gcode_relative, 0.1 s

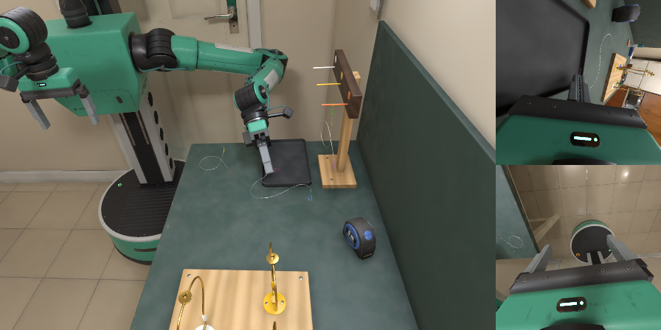R 491 100 207, 0 0 -100, 0 -100 0, 110. L 528 566 31, 79 15 -60, 62 -10 78, 0. Camera 1128 528 575, -75 -2 -66, 4 100 -8

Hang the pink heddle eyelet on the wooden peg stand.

T2 G91 G1 X0.0 Y0.0 Z0.0 A0.0 B0.0 C0.0 S1.0
